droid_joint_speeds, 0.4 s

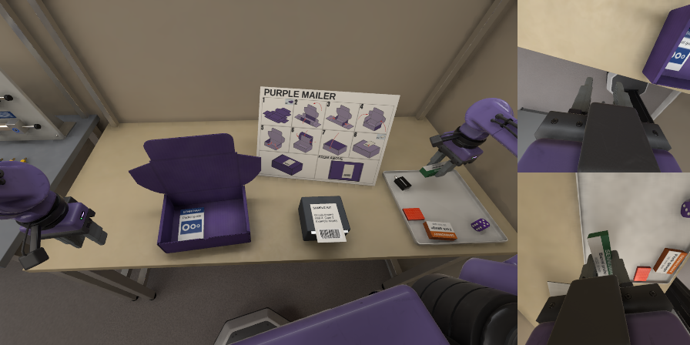R joints 118 87 50 64 -55 -95 95, 398 -700 85, 0 -1 -100, -100 1 0, 29. L joints 159 8 -7 123 2 -41 0, 417 303 143, 1 -1 -100, -14 -99 0, 40. Torso joints 734. Base. Head -16 52. Camera 122 -21 643, 59 -17 -79, -27 -96 0

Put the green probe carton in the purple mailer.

[0.11, 0.32, 0.12, 1.00, -0.19, -0.28, 0.46, 1.00, 0.00, 0.00, 0.00, 0.00, 0.00, 0.00, 0.00, 0.57, 0.000, 0.000, 0.000, 0.000, 0.00, 0.00]
